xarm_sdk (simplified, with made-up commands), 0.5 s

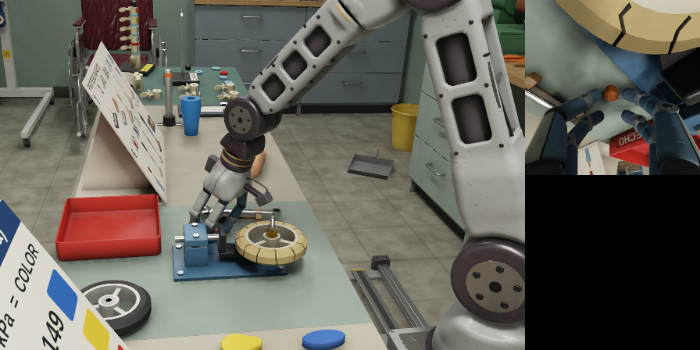R 703 -345 21, 24 -21 -95, 67 74 1, 29, tips 18 -23 146, 18 22 146, -18 21 146, -18 -21 147. Camera 805 630 551, -18 -90 -39, -98 18 4
arm.set_servo_cartesian([703.0, -345.2, 21.3, 179.5, 18.9, 137.4])
arm.set_gripper_position(193)
arm.move_thumb(18.2, -22.8, 146.4)
arm.move_index(18.4, 21.8, 146.4)
arm.move_middle(-18.4, 21.0, 146.1)
arm.move_ring(-18.4, -21.0, 146.6)

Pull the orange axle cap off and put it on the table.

arm.set_servo_cartesian([697.9, -348.2, 63.8, 180.4, 18.0, 139.5])
arm.set_gripper_position(199)
arm.move_thumb(18.2, -21.7, 147.0)
arm.move_index(18.4, 22.6, 147.0)
arm.move_middle(-18.4, 21.6, 146.7)
arm.move_ring(-18.4, -21.6, 146.8)
